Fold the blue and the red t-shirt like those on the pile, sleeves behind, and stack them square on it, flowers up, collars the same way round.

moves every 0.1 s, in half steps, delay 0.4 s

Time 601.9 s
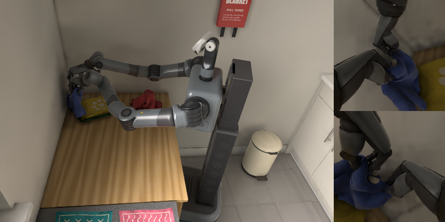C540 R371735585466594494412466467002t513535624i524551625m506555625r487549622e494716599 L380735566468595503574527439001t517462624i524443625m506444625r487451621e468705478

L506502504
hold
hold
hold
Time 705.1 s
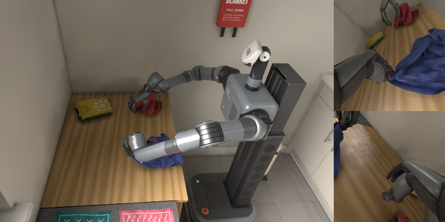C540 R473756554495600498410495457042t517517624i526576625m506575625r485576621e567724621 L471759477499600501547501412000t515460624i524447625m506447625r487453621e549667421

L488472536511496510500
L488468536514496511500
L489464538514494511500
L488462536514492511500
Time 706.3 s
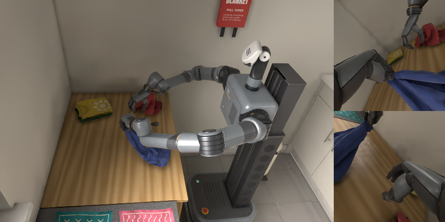C540 R473756554495600498410495457042t517517624i526576625m506575625r485576621e567724621 L463737501475593526552536423000t515460624i524447625m506447625r487453621e551673416

L492434512511488510500
L493432510511488510500
L494432505511486510500
L496432502512486508500
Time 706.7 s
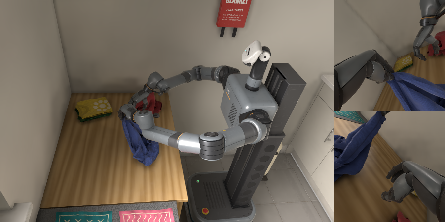C540 R473756554495600498410495457042t517517624i526576625m506575625r485576621e567724621 L460724506465588533555548431000t515460624i524447625m506447625r487453621e552675414

L498432496510486508500
L499430492510486508500
L503432488510488507500e514476492
L503432483510486507500
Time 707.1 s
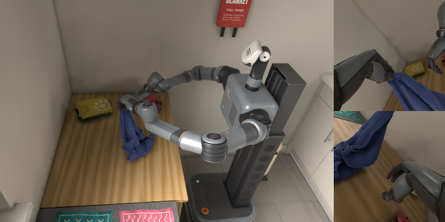C540 R473756554495600498410495457042t517517624i526576625m506575625r485576621e567724621 L458709509455582536557557441000t515460624i524447625m506447625r487453621e554674412

L506436480507486506500
L507436477507486506500
L511438475506488504500
L513440475506488504500
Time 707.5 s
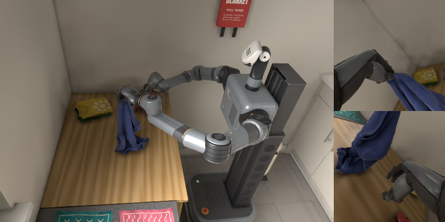C540 R473756554495600498410495457042t517517624i526576625m506575625r485576621e567724621 L457694507447576538559565452000t515460624i524447625m506447625r487453621e556671410

L515442471504486505500
L516446468503486503500e532464488
L516448468503488503500e534466487
L519450469503490503500
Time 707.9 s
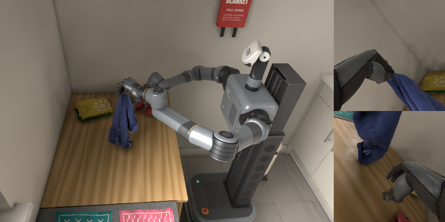C540 R473756554495600498410495457042t517517624i526576625m506575625r485576621e567724621 L459680502441572536561570462000t515460624i524447625m506447625r487453621e561665407

L520456467501490502500
L522456466501488502500
L523460468501488502500
L525462467501490502500
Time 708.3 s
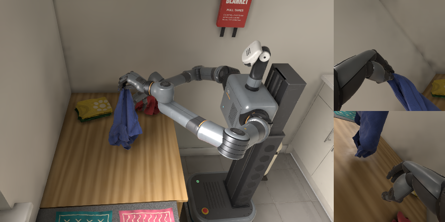C540 R473756554495600498410495457042t517517624i526576625m506575625r485576621e567724621 L462668495435569533562572470000t515460624i524447625m506447625r487453621e567658404

L524466470501492502500
L524468470500492500500
L524470470500492500500
L524472471500490500500
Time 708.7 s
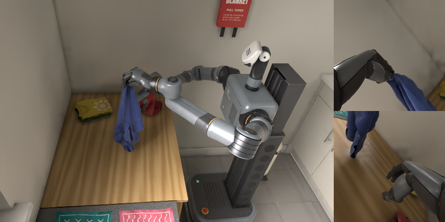C540 R473756554495600498410495457042t517517624i526576625m506575625r485576621e567724621 L467658488432567528563574476000t515460624i524447625m506447625r487453621e575654401

L525476473500492500500e532486494
L523478474498492501500
L522480477498494501500
L521482477498494501500
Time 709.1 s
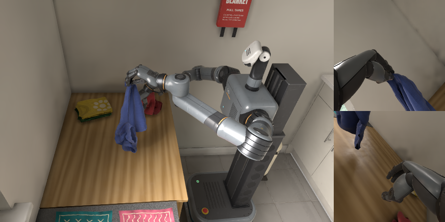C540 R473756554495600498410495457042t517517624i526576625m506575625r485576621e567724621 L472651481430567524564574481000t515460624i524447625m506447625r487453621e582651398

L519482478498494501500
L518486481
L511492491499496498500
hold
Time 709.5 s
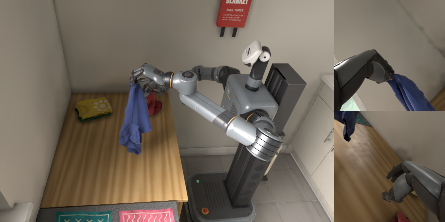C540 R473756554495600498410495457042t517517624i526576625m506575625r485576621e567724621 L477646475428567519565575484000t515460624i524447625m506447625r487453621e589650396

L500500500500500500500
hold
hold
hold
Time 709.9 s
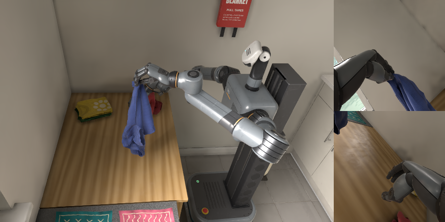C540 R473756554495600498410495457042t517517624i526576625m506575625r485576621e567724621 L481643471427567516565574486000t515460624i524447625m506447625r487453621e593650395

hold
hold
Le489512496
Le481524493
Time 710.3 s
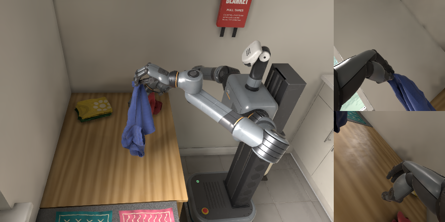C540 R473756554495600498410495457042t517517624i526576625m506575625r485576621e567724621 L481644471427567516565574486000t515460624i524447625m506447625r487453621e593650395

L500500500e479530492
Le479532492
Le479532492
Le478532495
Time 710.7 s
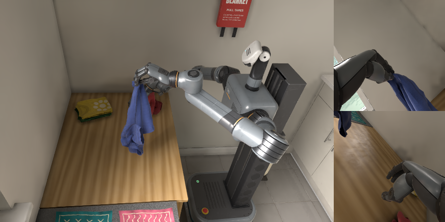C540 R473756554495600498410495457042t517517624i526576625m506575625r485576621e567724621 L481643471427567516565574486000t515460624i524447625m506447625r487453621e592651395

Le474536496
Le472540497
L500500500e469542499
L501500502498500501500e467546500
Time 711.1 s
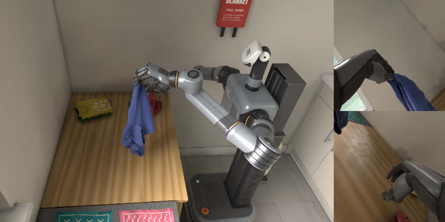C540 R473756554495600498410495457042t517517624i526576625m506575625r485576621e567724621 L481643471428567516565574486000t515460624i524447625m506447625r487453621e588657393

L501498502e464550503
Le460552509
Le463552510
hold
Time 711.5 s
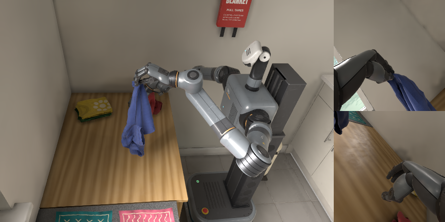C540 R473756554495600498410495457042t517517624i526576625m506575625r485576621e567724621 L481643471428567517566574486000t515460624i524447625m506447625r487453621e582666392

hold
hold
hold
hold
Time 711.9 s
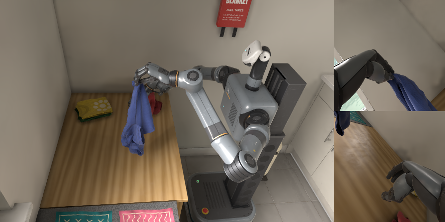C540 R473756554495600498410495457042t517517624i526576625m506575625r485576621e568724621 L480643471428567516565574486000t515460624i524447625m506447625r487453621e574677393

hold
hold
hold
hold
